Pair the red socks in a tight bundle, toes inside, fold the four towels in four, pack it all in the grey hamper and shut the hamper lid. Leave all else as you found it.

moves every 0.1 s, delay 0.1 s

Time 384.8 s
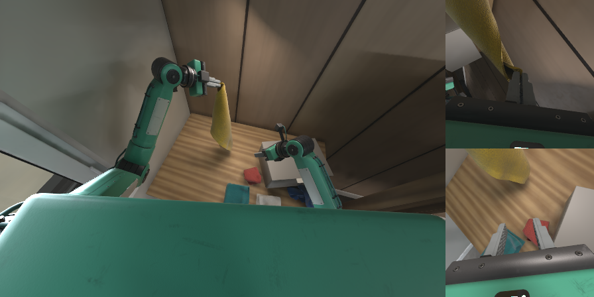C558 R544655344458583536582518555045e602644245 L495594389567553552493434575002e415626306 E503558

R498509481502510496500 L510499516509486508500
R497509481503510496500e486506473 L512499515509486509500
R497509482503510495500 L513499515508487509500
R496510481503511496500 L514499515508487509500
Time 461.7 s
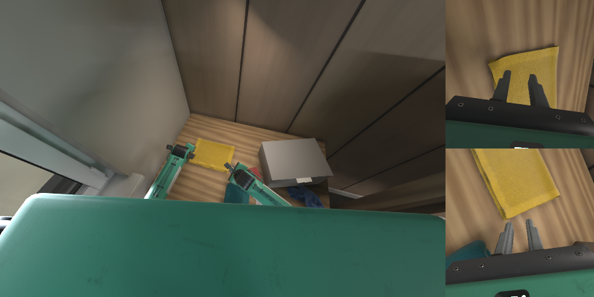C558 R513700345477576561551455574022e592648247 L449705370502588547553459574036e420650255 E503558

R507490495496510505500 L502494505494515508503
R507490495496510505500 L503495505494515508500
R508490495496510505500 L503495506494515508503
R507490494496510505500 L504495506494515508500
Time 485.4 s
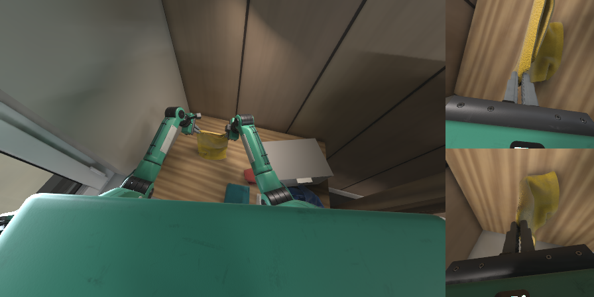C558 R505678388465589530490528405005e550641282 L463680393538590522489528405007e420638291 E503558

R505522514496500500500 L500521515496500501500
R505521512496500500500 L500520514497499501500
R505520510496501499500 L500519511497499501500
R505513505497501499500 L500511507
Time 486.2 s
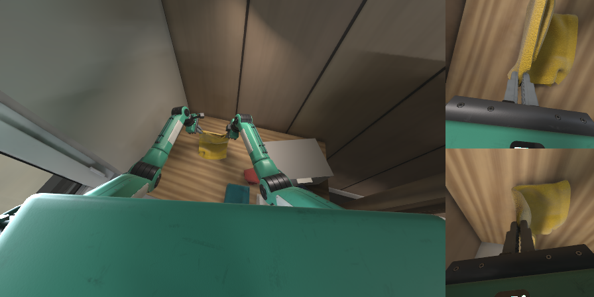C558 R506690397464590524489521403005e549634292 L464692402537591516489521403007e426631302 E503558

hold
hold
hold
hold
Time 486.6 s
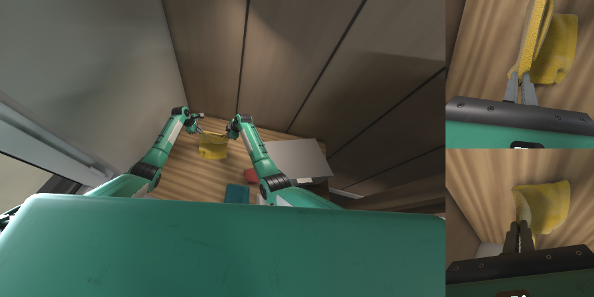C558 R506690397464590524489521403005e549634293 L464692402537591516489521403007e426631302 E503558

hold
R503488495501501499500 L499488497501501501500
R503476492502503499500 L500476496502502501500
R503470489502503499500 L501469494503502501500
R502471488502503499500 L500469493503503500500
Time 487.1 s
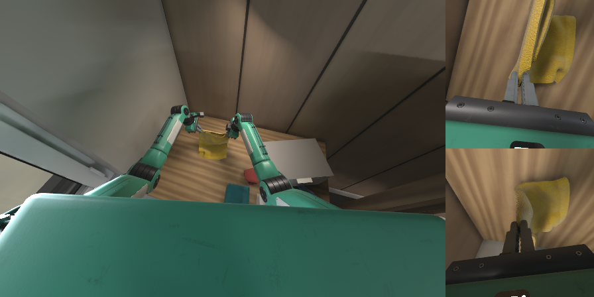C558 R506686395465590526488523404005e549636290 L465688401537591516487523403007e424632300 E503558

R502471487503504498500e503506490 L500470492503503500500e495502496
R501471487503504498500 L499470492503503500500e496502496
R501469486503502499500 L498468490503501500500
R500466486503501499500 L497465488503500500500
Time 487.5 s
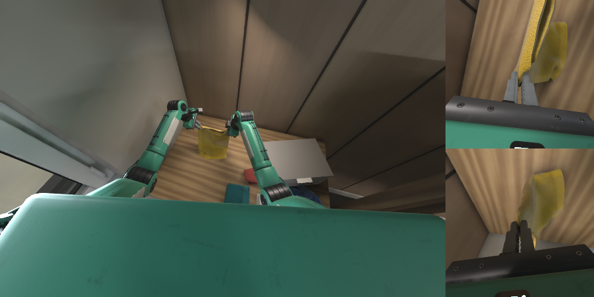C558 R506674391467589532484528405005e549639284 L465675399538590519483527405007e422634298 E503558

R499466484503501499500 L497465484503500500500
R499468483503501499500 L496467482503500500500
R499474481503500499500 L496474481503500499500
R498481480503500499500 L496482479503500499500
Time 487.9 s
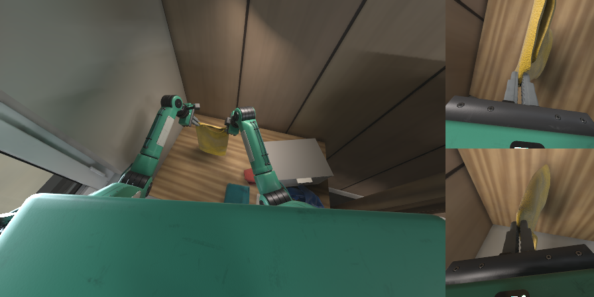C558 R505660385468588536483532407005e549641280 L464661393539589523483532407007e417635294 E503558

R498488476 L495488476503500500500
R497493472502501499500 L494492473503500500500
R496496470502500499500e502509479 L494495471e492510476
R496498470502500498500e504509478 L494498470502499500500
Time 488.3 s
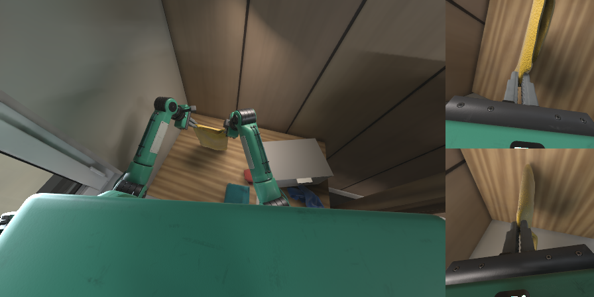C558 R503654376468586539483536408005e548644273 L462656384540588527483536408007e412639286 E503558

R497503470502500499500 L495503470502499500500
R497509470502501499500 L495508471502500500500
R497514471502500499500 L494513472502500500500
R496516471502500499500 L494516472502500500500
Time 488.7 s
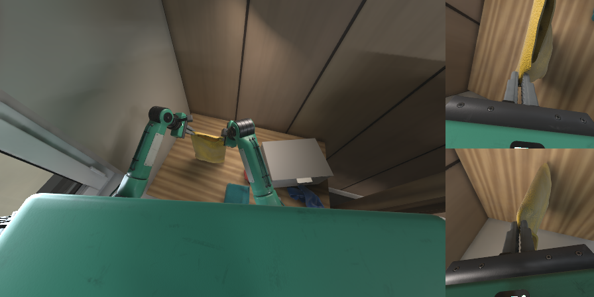C558 R501655364469585542483539409005e549648263 L460657372541587529483538409007e409643275 E503558

R496517471 L494517472
R496517470e505505471 L494516471501499500500e495506467
R497518470e507505471 L495517471
R497518470e506504470 L495518471
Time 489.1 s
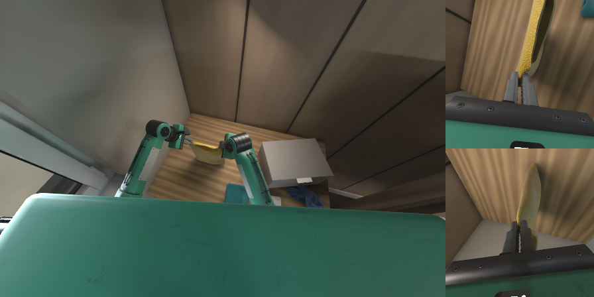C558 R499662353470585543484540410005e550651250 L458663361541586531483540410007e405645261 E503558

R497519471e504503470 L495519472
R496520471e504501471 L494520473500500501500
R496522472499500500500e504501472 L494522473499500501500
R497523472e504500474 L495522474
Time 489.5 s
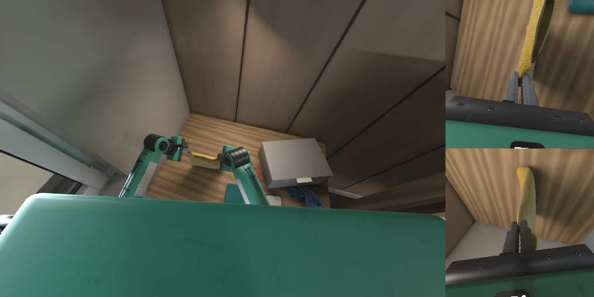C558 R497669342470585543484540410005e552652238 L456671349541586531483540410007e403646248 E503558

R497523473498500500500e504500476 L495522475498499501500
R497523474e504499478 L495522476498499501500
R498523476498500500500e503498480 L495522477497499501500
R498522478497500500500e502498482 L496522479497500501500
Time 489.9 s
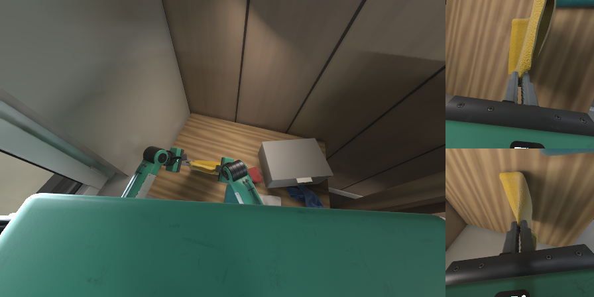C558 R495678332469586541484538409005e554652228 L454680339540587529483538409007e401646237 E503558

R498521479496500500500e501498485 L496521481497500501500
R498520480496500500500e501498487 L496520482497499501500
R498520481497501500500e502498488 L496520483497499501500
R499519484497501500500e502498490 L497518485497500501500
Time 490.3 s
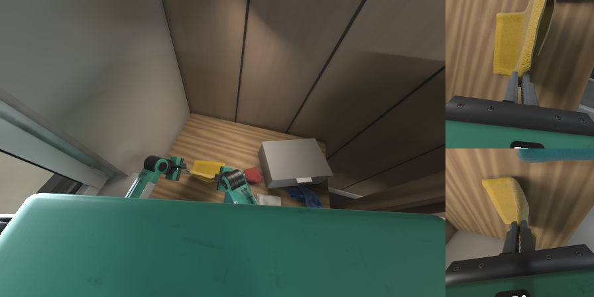C558 R493687323468587537484534407005e555651222 L453688331540588525483534407007e401645230 E503558

R501513489e501499494 L498512490
Re500500498
L499501499
hold
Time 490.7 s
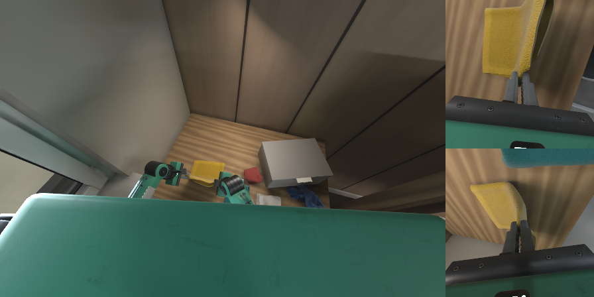C558 R493692320468588535483531407005e555651219 L452693327540589522482531407007e400644228 E503558

hold
R501503489496500500500 L498503490497499501500
R499506480493500501500 L497506481493499502500
R498507476492500501500 L496507477491499503500
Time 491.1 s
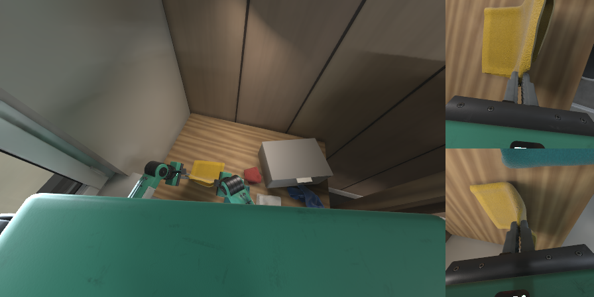C558 R492692318468588534483530406005e555651218 L452694326539589521482530406007e400644227 E503558

R498507476491500501500 L496506477492500502500
R499506477491500501500 L496505478492500502500
R499505477491500501500 L496505478491500502500e499498495
R498504477491500501500 L496504478491499502500
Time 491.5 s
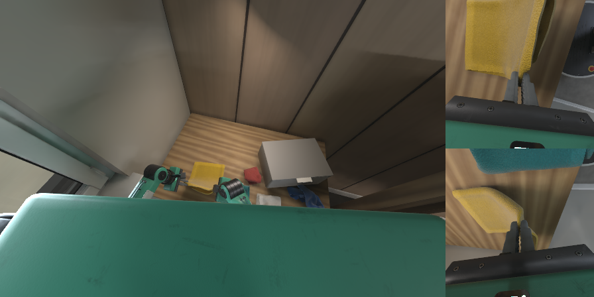C558 R491695310466591524482519403004e554650214 L450696317537592511482519403007e398643225 E503558

R498504478490500501500e498499496 L496503478491499502500
R498503479490500501500 L496502478491499503500
R498503479490500501500 L496503479491500503500
R498502480491500501500 L496502479491500502500
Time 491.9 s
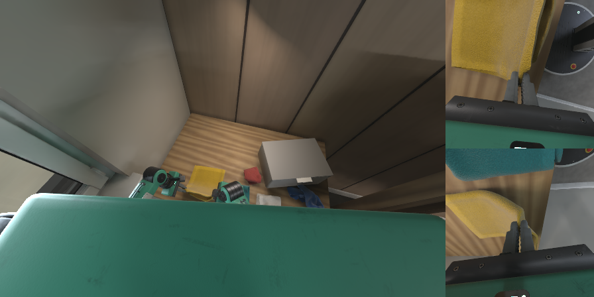C558 R490696301464592513482506402004e553649212 L449697309535594499482506402007e397642222 E503558

R499501481491500501500 L496501481491500502500
R500501487 L497501487
hold
R502501497499499500500 L500500498
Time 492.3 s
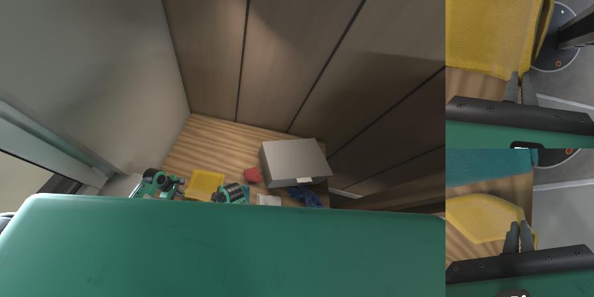C558 R489696295462593503482496402004e551648210 L448698302533594489481495402007e396641222 E503558

R502500498
hold
hold
hold
R502500500 L500499501499499501500
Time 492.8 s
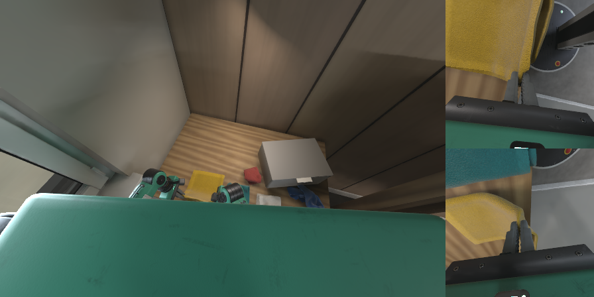C558 R488697294462592502482495402004e551648210 L447698301533594489481495402007e396641221 E503558

R503496507497500500500 L501496508498499501500
R505492515495500500500 L502493515496499501500e507507521
R506491520495500500500 L502493520495500502500e509509527
R505494522495500501500 L502495522495500502500
